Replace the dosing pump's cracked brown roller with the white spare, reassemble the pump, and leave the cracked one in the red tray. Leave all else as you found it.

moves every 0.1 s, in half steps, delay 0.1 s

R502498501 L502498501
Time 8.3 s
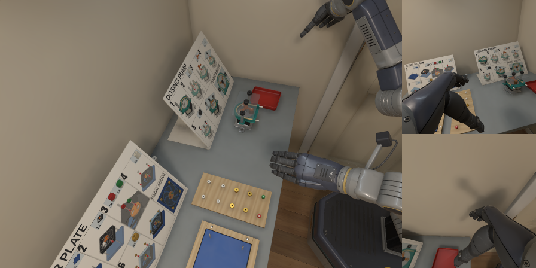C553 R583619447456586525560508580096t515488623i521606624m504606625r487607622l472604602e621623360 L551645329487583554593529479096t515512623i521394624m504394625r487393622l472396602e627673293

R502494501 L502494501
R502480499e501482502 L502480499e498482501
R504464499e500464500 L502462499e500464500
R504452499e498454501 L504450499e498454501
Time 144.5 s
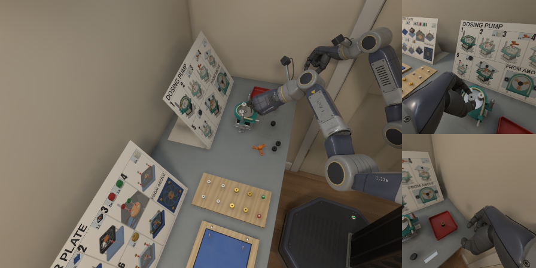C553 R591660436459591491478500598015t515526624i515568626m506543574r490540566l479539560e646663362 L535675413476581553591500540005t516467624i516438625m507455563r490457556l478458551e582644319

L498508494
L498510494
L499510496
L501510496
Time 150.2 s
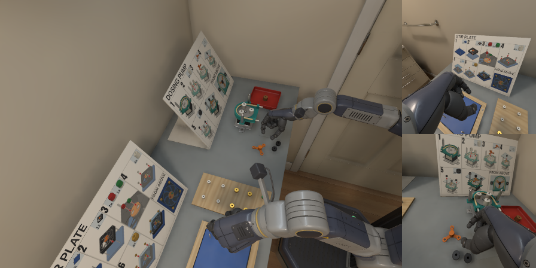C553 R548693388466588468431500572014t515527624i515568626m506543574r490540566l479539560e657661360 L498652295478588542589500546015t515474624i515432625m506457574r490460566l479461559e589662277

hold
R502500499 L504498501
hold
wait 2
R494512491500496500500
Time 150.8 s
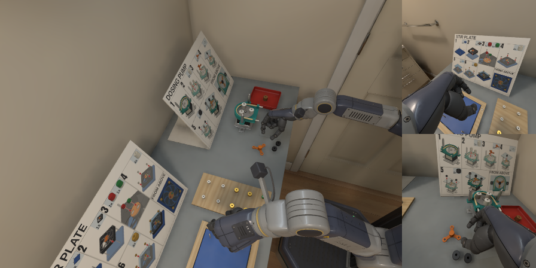C553 R548693388466588468431500572014t515527624i515568626m506543574r490540566l479539560e657661360 L498652295477588542589500546015t515474624i515432625m506457574r490460566l479461559e590662277

R483524482500494500500
R474528474500494500500
R474530472500496500500
R476528473
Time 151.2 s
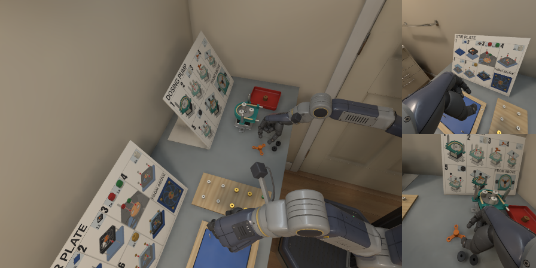C553 R543698383468588466428500570014t515527624i515568626m506543574r490540566l479539560e655662362 L498652295478588542589500546015t515474624i515432625m506457574r490460566l479461559e590662277

R482522480
R491510488
R498502494
hold
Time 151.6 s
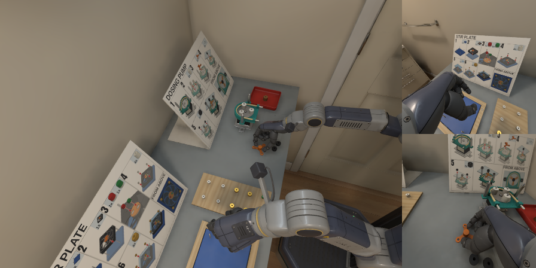C553 R540702380468588466428500569014t515527624i515568626m506543574r490540566l479539560e653662364 L498652295478588542589500546015t515474624i515432625m506457574r490460566l479461559e590662277

hold
Rt500504500i500495500
Ri500494500
Rt500504500i501494500
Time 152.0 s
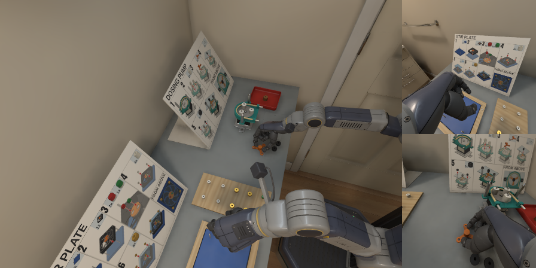C553 R540702379468588466428500569009t515529624i515564626m506543574r490540566l479539560e653662364 L498652295478588542589500546015t515474624i515432625m506457574r490460566l479461559e590662277

Rt500504500i501494500
Rt500504500i501494500
Rt500504500i501494500
Rt500503499i500496498
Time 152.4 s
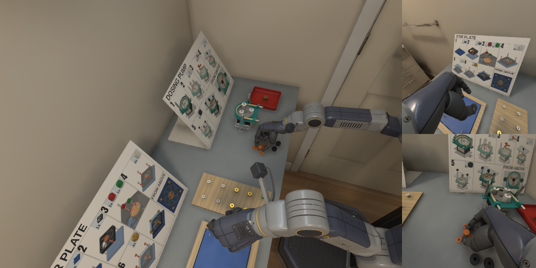C553 R540702380468588466428500569005t515532625i516559626m506543574r490540566l479539560e653662364 L498652295478588542589500546015t515474624i515432625m506457574r490460566l479461559e590662277

Rt501508497i501492496m500500498r500500498l500500498
Rt501512496i501489495m501500497r500500497
Rl501500497
R502494499m500500497r500500497
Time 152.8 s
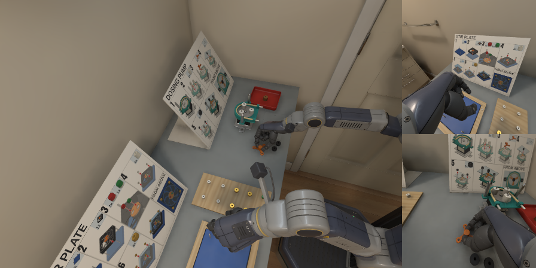C553 R540702380468588466428500569004t515532624i516558625m506544572r490540564l479539558e653662364 L498652295478588542589500546015t515474624i515432625m506457574r490460566l479461559e590662277

R502476501500504500500m500500497r500500497l501501498
R502456501500510500500m500500497l500500498
R501440504500520500500m500500497r500500497l500500498
R498432509500532500500
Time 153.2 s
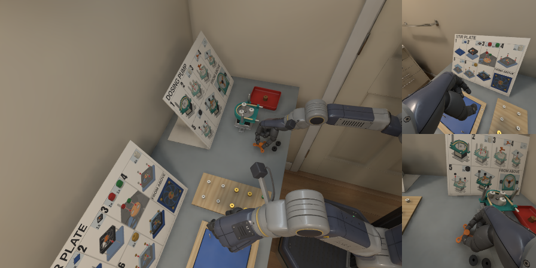C553 R540696380466588468432500573004t515533624i516558625m507544569r490540561l479540555e653662364 L498652295478588542589500546015t515474624i515432625m506457574r490460566l479461559e590662277

R498430515500538500500m500500497r500501497l500501498
R496432522500540500500
R493436529500540500500i502490497m500500497r500501498l500501498
R491440536500538500500
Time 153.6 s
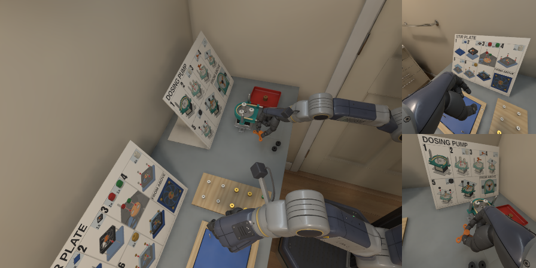C553 R539679385458588481458500591004t515533624i516558625m507544565r490541557l478541552e645663370 L498652295477588542589500546015t515474624i515432625m506457574r490460566l479461559e590662277

R489446542500538500500
R486454547500538500500m500501498r499501499l500501499
R483464554500538500500
R483474560500540500500
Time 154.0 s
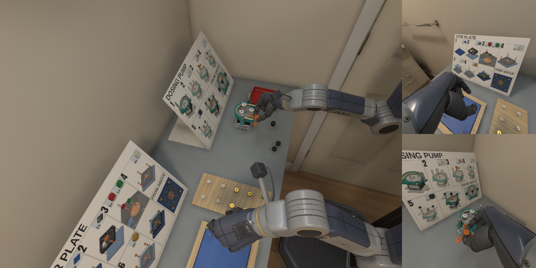C553 R535669396453588493486500599004t515533624i516559625m507545563r490542556l478542551e632662378 L498652295477588542589500546015t515474624i515432625m506457574r490460566l479461559e590662277

R482486563500540500500
R482496563500538500500
R485514558500536500500e457484526
R487532551500534500500
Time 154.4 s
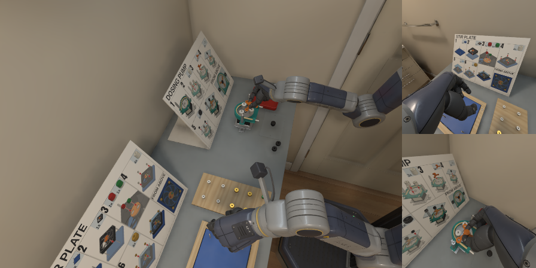C553 R530669410454588507515500599004t515533624i516559625m507545562r490542556l478542551e621659383 L498652295477588542589500546015t515474624i515432625m506457574r490460566l479461559e590662277

R492540533500524500500
R495538514500512500500
R501524504
hold
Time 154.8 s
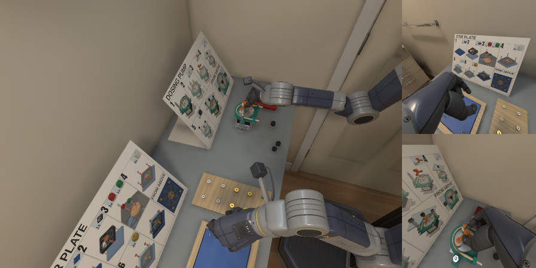C553 R529677415455588512527500596004t515533624i516559625m507545562r490542556l478542551e619658384 L498652295478588542589500546015t515474624i515432625m506457574r490460566l479461559e590662277

hold
hold
hold
R500502500500504500500
R500506500500506500500
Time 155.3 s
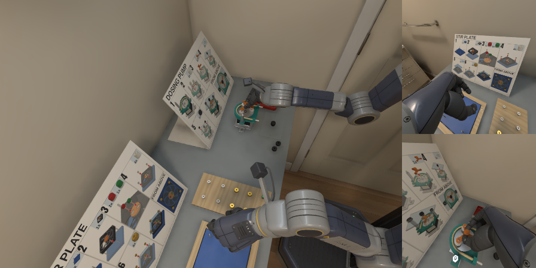C553 R529677415455588512527500596004t515533624i516559625m507545562r490542556l478542551e619658384 L498652295478588542589500546015t515474624i515432625m506457574r490460566l479461559e590662277

R500508500
R502510499
R502510499
R502508499
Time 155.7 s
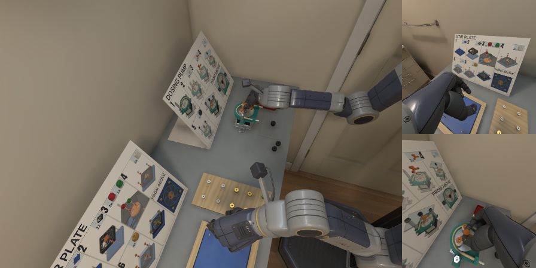C553 R529679415455589514529500596004t515533624i516559625m507545562r490542556l478542551e619658384 L498652295478588542589500546015t515474624i515432625m506457574r490460566l479461559e590662277

R502504499
hold
hold
Rt502508498i501492498r500501500
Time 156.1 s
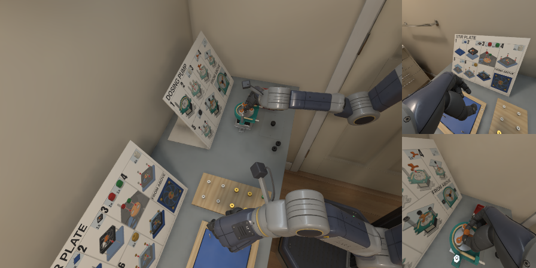C553 R529680415455588513529500596004t515533624i516559625m507545562r490542556l478542551e619658384 L498652295477588542589500546015t515474624i515432625m506457574r490460566l479461559e590662277

R502500499500502500500t500503499i500497499
Rt500499500i500501500r500499500
R502498499t500498500i500502500r500499500
Rt500497500i500503500
R504494499t500496500i500504500
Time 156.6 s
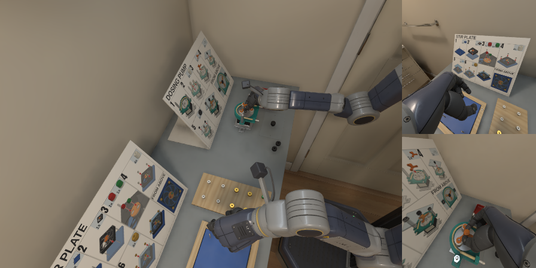C553 R529680415456589514530500595007t515531624i516561626m507545562r490542556l478542551e618658384 L498652295478588542589500546015t515474624i515432625m506457574r490460566l479461559e590662277

R514482498t500494500i499508500m500499505r500500503l500498504
R528470495500496500500m500499506r500499504l500499503
R556474493500486500500m500500507r500499507l501498505
R583490494500474500500m500500506l501500503
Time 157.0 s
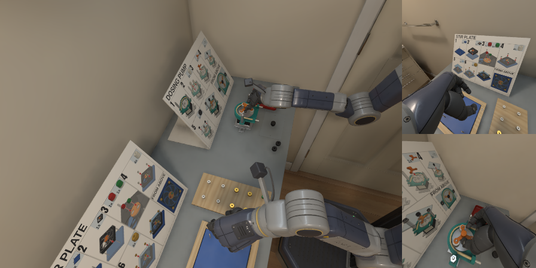C553 R533676414455589513528500596016t515525624i515569626m507544567r490541560l478541554e624660382 L498652295478588542589500546015t515474624i515432625m506457574r490460566l479461559e590662277

R598508496499468498500m500500505r500500504l500500503
R602520495499464498500l500500502
R598530494499462498500r500500502
R594538494501462498500m499500501 L500500500
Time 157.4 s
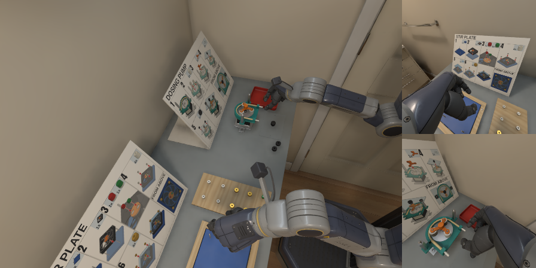C553 R554678413455589501503501600017t515525624i515569626m507544573r490541565l478540558e650663365 L499652295478588542589500546015t515474624i515432625m506457574r490460566l479461559e590662277

R583548494501462498500l501500501
R566552493501466498500
R535544493502478499500m500500501
R507534494502488499500l500499501
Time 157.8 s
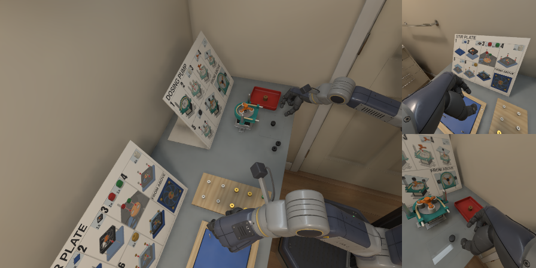C553 R570688411458590490477500597017t515524624i515569626m506544574r490541566l479540559e664657350 L498652295478588542589500546015t515474624i515432625m506457574r490460566l479461559e589662277

R495518495
hold
hold
hold
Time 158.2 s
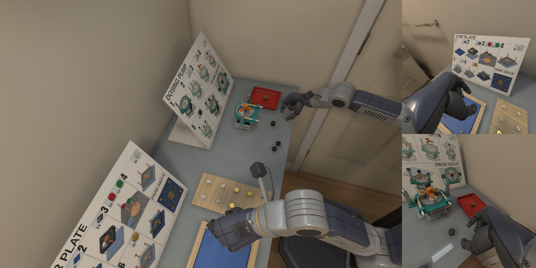C553 R569692411458590489474500597017t515524624i515569626m506544574r490540566l479539560e665657350 L498652295478588542589500546015t515474624i515432625m506457574r490460566l479461559e589662277

hold
R489512497
R474524495
R465532493
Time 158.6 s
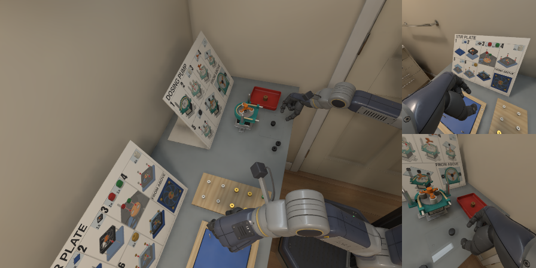C553 R567694410458590489474500597017t515524624i515569626m506544574r490540566l479539560e663658351 L498652295477588542589500546015t515474624i515432625m506457574r490460566l479461559e590662277

R462532491
R467530492
R475524492
R486512495
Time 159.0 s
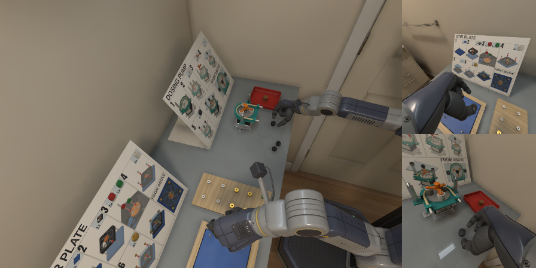C553 R560700409458590489474500597017t515524624i515569626m506544574r490540566l479539560e660660355 L498652295478588542589500546015t515474624i515432625m506457574r490460566l479461559e590662277

hold
hold
hold
Rt500504501i500494500
R501500498
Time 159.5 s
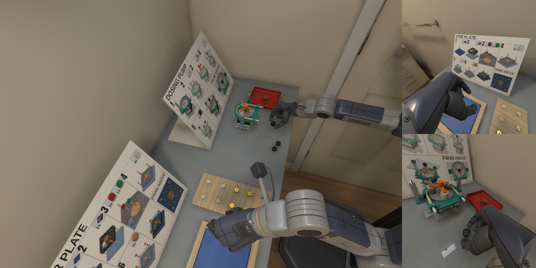C553 R558701408458590489474500597016t515525624i515568626m506544574r490540566l479539560e659660356 L498652295477588542589500546015t515474624i515432625m506457574r490460566l479461559e590662277

Rt500505500i500494500
Rt500506500i500493500
Rt500506500i500494500
Rt500501499i500497499
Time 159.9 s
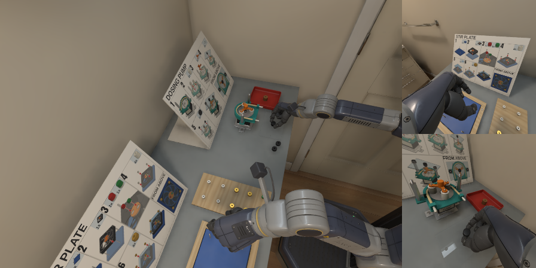C553 R558701408458590489474500597008t515530625i515562626m506544574r490540566l479539560e659660356 L498652295478588542589500546015t515474624i515432625m506457574r490460566l479461559e590662277

Rt501505498i501494498m500500499l500500499
Rt501510497i502490497m500500497r500500497l501500498
Rt501513496i502488496l501500497
Rm500500497r500500497
Rt501513496m500500497r500500497l501501497
Ri502488496m500500497
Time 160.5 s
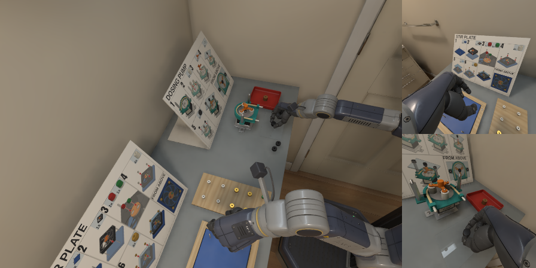C553 R558702408458590489474500597006t515531624i516560626m506544571r490540562l479539556e659660356 L498652295478588542589500546015t515474624i515432625m506457574r490460566l479461559e590662277

R502484499m500500497r500500497l500500498
R502462499m500500497r500500497l500500498
R500436500
R498410501t502512497m500500497r500501497l500501498
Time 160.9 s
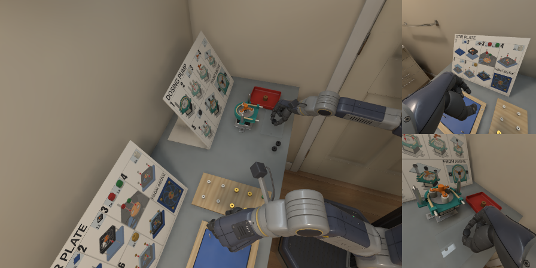C553 R558696408458590489474500597006t515531624i516560626m506544567r490540559l479540554e659660356 L498652295478588542589500546015t515474624i515432625m506457574r490460566l479461559e590662277

R498396501500502500500
R494390502m500500497
R490390503r500501499l500501499
R483390505
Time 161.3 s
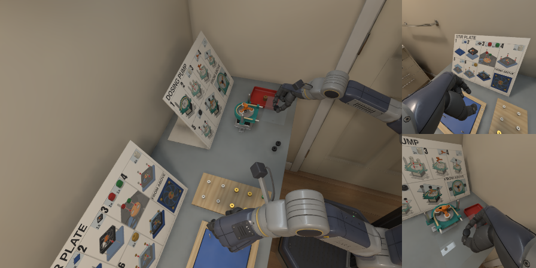C553 R557671408458590490475500597007t515531624i516560626m506544564r490541557l478541552e651663365 L498652295477588542589500546015t515474624i515432625m506457574r490460566l479461559e590662277

R469402508498502501500
R450420513m500501499r499501499
R432454518
R417496522
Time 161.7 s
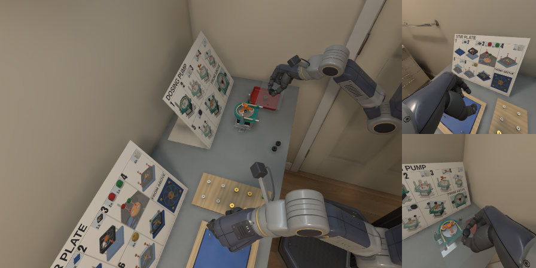C553 R546654411458590489476500597007t515531624i516560626m506545563r490542556l478541551e631662380 L498652295477588542589500546015t515474624i515432625m506457574r490460566l479461559e590662277

R415534523
R427560520
R452568513501502502500
R479558506
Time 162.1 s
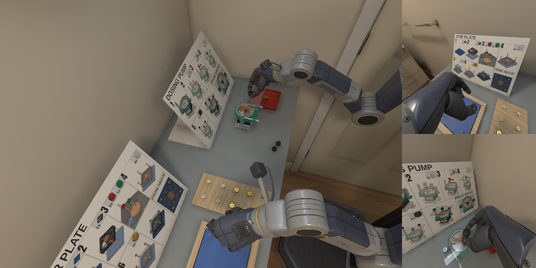C553 R531663415458590489476501597007t515531624i516560626m506545563r490542556l478541551e625660384 L498652295478588542589500546015t515474624i515432625m506457574r490460566l479461559e590662277

R496538501
R502518499
R502504499
hold
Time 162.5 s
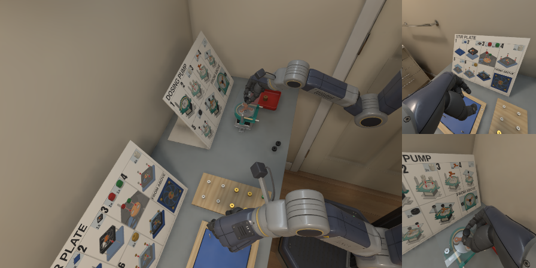C553 R529670415457590489477500597007t515531624i516560626m506545563r490542556l478541551e627661383 L498652295478588542589500546015t515474624i515432625m506457574r490460566l479461559e590662277

hold
R502500499
R502504499502496499500
R502510499
R502512499500498500500
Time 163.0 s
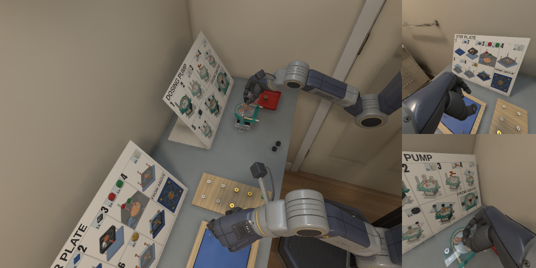C553 R529671415458590490475500597007t515531624i516560626m506545563r490542556l478541551e627661382 L498652295478588542589500546015t515474624i515432625m506457574r490460566l479461559e590662277

R502510499
R502510499
R502508499
hold
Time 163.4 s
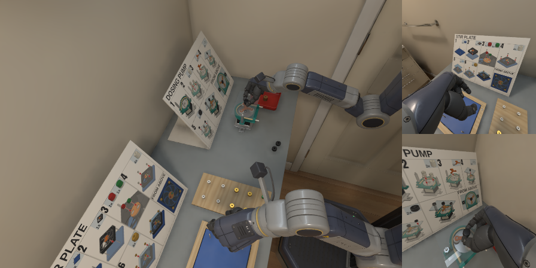C553 R529674415458590489475500597007t515531624i516560626m506545563r490542556l478541551e628661382 L498652295478588542589500546015t515474624i515432625m506457574r490460566l479461559e590662277

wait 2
Rt501506498i501494498
Rt500501500i500499500
Rt500498500i500501500
Rt500497500i500503500
R504498499t500496500i499504500
R504496501t500494500i499507500m500500502r500499502l500499502
R509486502t500497500m500498506r501497503l500499504
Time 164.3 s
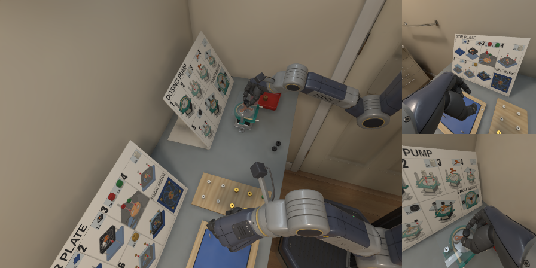C553 R529674415458590489475500597013t515526624i516565626m506545563r490542556l478541551e628661382 L498652295478588542589500546015t515474624i515432625m506457574r490460566l479461559e590662277

R513476503m500499504r500499506l500499503
R518466504m500499507r500499504l501499505
R519460503r500500503l501499504
R518466504m500500505r500500502l501499504
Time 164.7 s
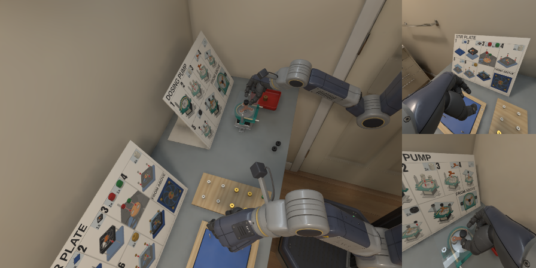C553 R531669416458590489475500597017t515524624i515569626m506544568r490540561l478540555e628661382 L498652295478588542589500546015t515474624i515432625m506457574r490460566l479461559e590662277

R513476503r500500502
R509486502m500500502r500500502
Rr500500502
Rr500500502
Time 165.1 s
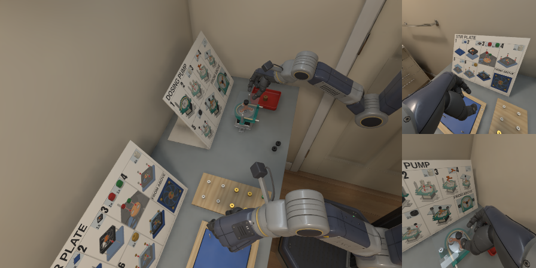C553 R534664417458590489475500597017t515524624i515570626m506543573r490540564l479539559e627661383 L498652295478588542589500546015t515474624i515432625m506457574r490460566l479461559e590662277

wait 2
Rt500496501i500505501m499500505
Rt500485502i502517502m499504521
Rt500473500i505527500m498525542
Rt500470498i504527498m498549543
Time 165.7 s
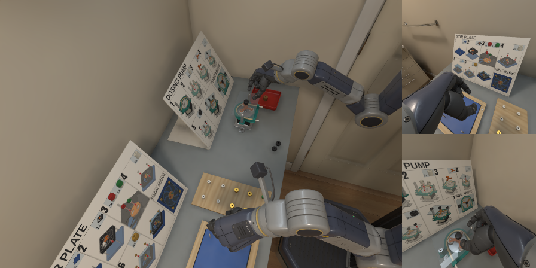C553 R534664417458590489475500597026t515519626i516577627m506543582r490540566l479539559e627661383 L498652295477588542589500546015t515474624i515432625m506457574r490460566l479461559e590662277

Rt500478497i507519497m501550528
Rm502536508
Ri503503499m502520501
hold
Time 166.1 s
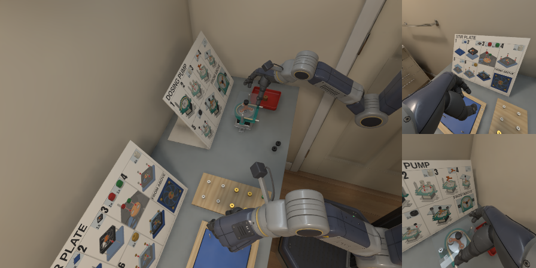C553 R534664417458590489475500597096t515489623i523605625m505596626r490540566l479539559e627661383 L498652295478588542589500546015t515474624i515432625m506457574r490460566l479461559e590662277

R503500497t500503501i500496500m500495500
R515506486501494496500t500512501i500489500m500489499
R530514473502486491500t500515501m500489499
R542520464505478486500t500512500i500494499m500488500
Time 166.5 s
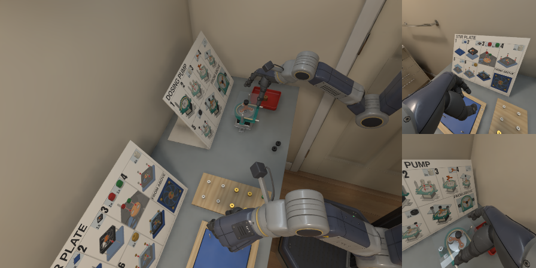C553 R536665415460591488472500596084t515496625i523594627m506596625r490540566l479539559e630662381 L498652295478588542589500546015t515474624i515432625m506457574r490460566l479461559e590662277

R547524458507470481500t500511499i500492499m500488500
R546528456509468479500t500513500i500489500m500488500
R546528456509468481500t500514500i500489500m500488500
R546528456510468483500t500512500i500488500m500488500
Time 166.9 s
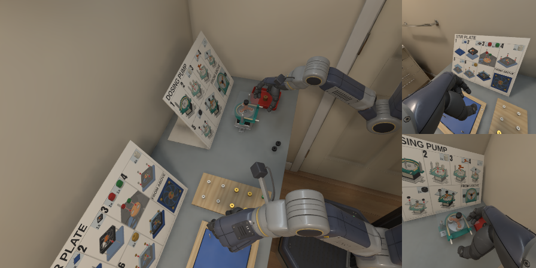C553 R546671406476596487452500588056t515512624i523583626m506582625r490540566l479539559e639663375 L498652295478588542589500546015t515474624i515432625m506457574r490460566l479461559e590662277

R544530455512468482500t500510500i500488500m500490500
R542534456514468482500t500503500i500495500m500495500
R541536454514468484500t500502500i500495500m500497500
R538540455515470486500t500498500i500499500m501500500
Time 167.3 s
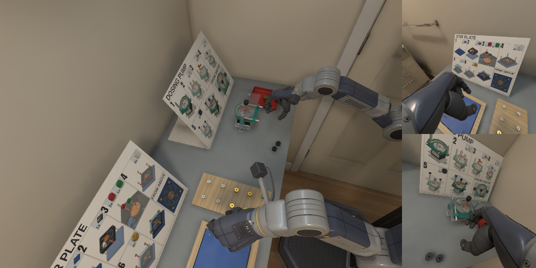C553 R556678397491599492432500573034t515522624i523572626m506571625r490540566l479539559e649663367 L498652295478588542589500546015t515474624i515432625m506457574r490460566l479461559e590662277

R531542454513472488500t500504499i500496499m500498499r500500499l500500499
R519542464508482492500t500502500i500499500m500499500r500501500l500500501
R508536477505490495500t500503500i500498500l501500500
R503520489t501506499i500497499m500497499r500500498l500501498
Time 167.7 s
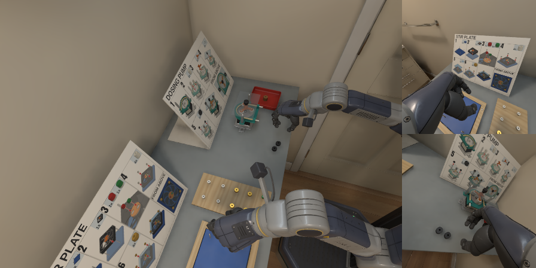C553 R561686389499600499421500561030t515524624i523569625m506569625r490540565l479539559e656662363 L498652295477588542589500546015t515474624i515432625m506457574r490460566l479461559e590662277

R501508496t500500501i500501500m500500501r500499500l500501500
Rt500499500r500500501l500500501
Rm500502501
R502500499t500499500
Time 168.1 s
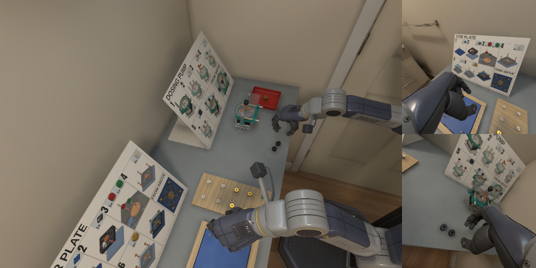C553 R561689388500600500420500560029t515525624i523569625m506569626r490540566l479539560e657661362 L498652295478588542589500546015t515474624i515432625m506457574r490460566l479461559e590662277

R499514496
R497532490e505498488
R494544485
R491546484
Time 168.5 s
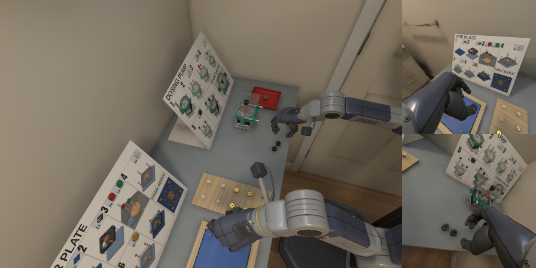C553 R561693386500600500420500560030t515524624i523570625m506570626r490540566l479539560e658661361 L498652295478588542589500546015t515474624i515432625m506457574r490460566l479461559e590662277

R491542484
R493532488
R496518493
hold
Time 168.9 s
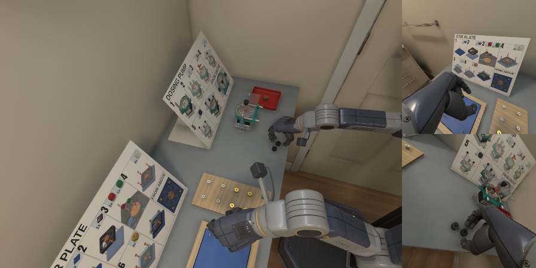C553 R559702383500600500420500560030t515524624i523570625m506570626r490540566l479539560e658661361 L498652295478588542589500546015t515474624i515432625m506457574r490460566l479461559e590662277

hold
hold
Rt500505500i500495500m500494500
hold
Rt500505500i500495500m500494500
